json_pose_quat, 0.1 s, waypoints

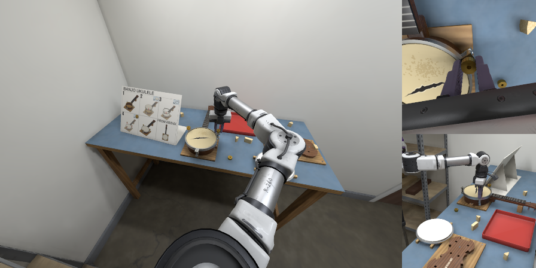R 861 -37 99, 0 0 -100, 3 -100 0, 22. Base. Camera 254 8 598, 75 7 -66, 9 -100 0
{"arm": {"position": [0.861, -0.037, 0.099], "rotation": [0.001, -1.000, -0.015, -0.001], "gripper": 0.022}, "base": [0.000, 0.000, 0.000]}

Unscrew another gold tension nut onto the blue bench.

{"arm": {"position": [0.860, -0.037, 0.110], "rotation": [0.000, -1.000, -0.010, -0.001], "gripper": 0.000}}
